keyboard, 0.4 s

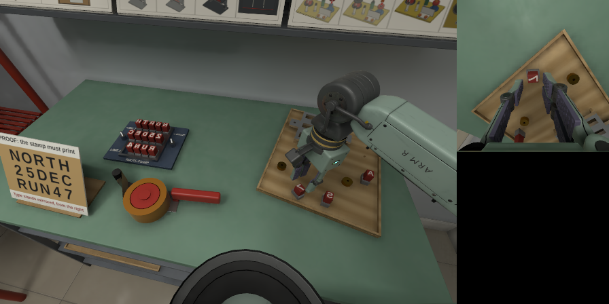R 194 447 292, 0 100 0, -41 0 91, 34. Base. Head 12 49. Camera 1335, 0 76 65, 100 0 0

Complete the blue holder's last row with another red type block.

> a1 f17 w1 q4
